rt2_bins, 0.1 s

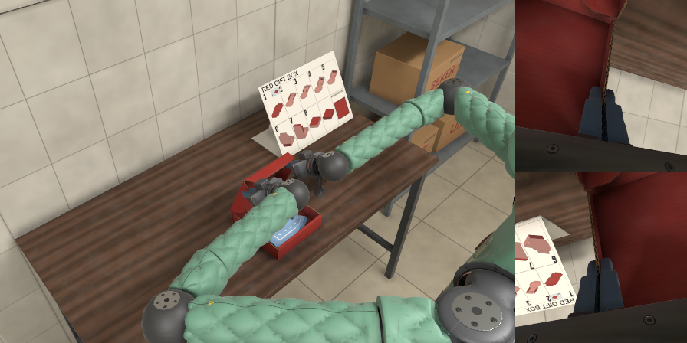R 783 -109 193, 84 -9 -54, 13 99 3, 2. L 792 80 192, 84 1 -54, -4 100 -4, 2. Base. Camera 62 788 1214, 51 -53 -68, -72 -69 0

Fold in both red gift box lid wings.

0 125 129 127 127 125 127 255 126 128 127 129 125 128 255 128 128 128
